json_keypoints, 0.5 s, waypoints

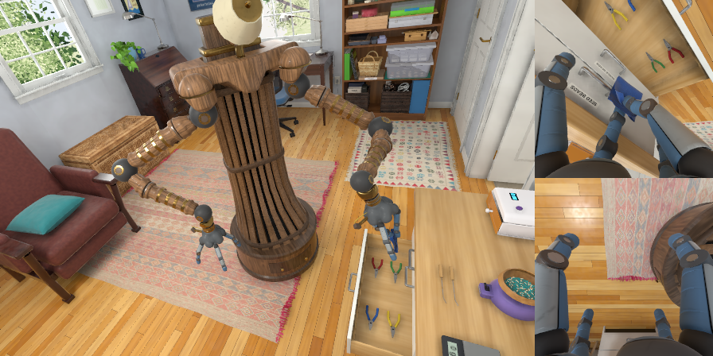R 291 -400 517, 0 0 -100, 0 100 0, 195, tips 0 -110 179, 109 0 179, 0 109 179, -109 0 179. L 767 269 726, 33 34 -88, -62 -63 -47, 0, tips 0 11 182, 115 0 177, 0 -8 183, -116 0 177. Camera 1330 -375 1632, -78 23 -58, 39 91 -16
{"right": {"points": [290.8, -399.5, 636.6, 290.5, -507.3, 516.7, 290.5, -291.9, 516.5], "thumb": [0.0, -109.6, 178.9], "index": [109.4, 0.0, 179.0], "middle": [0.0, 109.4, 179.0], "ring": [-109.4, 0.0, 179.0]}, "left": {"points": [727.0, 228.3, 831.8, 760.3, 263.0, 721.5, 772.7, 275.5, 731.0], "thumb": [0.0, 10.8, 181.8], "index": [115.4, 0.0, 177.1], "middle": [-0.4, -7.9, 182.7], "ring": [-115.6, 0.0, 176.9]}}

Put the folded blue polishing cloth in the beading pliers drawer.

{"right": {"points": [290.7, -399.6, 636.5, 290.5, -507.4, 516.6, 290.6, -292.0, 516.4]}, "left": {"points": [774.2, 190.3, 785.8, 799.8, 216.0, 671.0, 812.8, 229.1, 678.6], "thumb": [0.0, -9.2, 170.9], "index": [115.5, 0.0, 177.0], "middle": [-0.2, 18.6, 168.7], "ring": [-115.7, 0.0, 176.5]}}
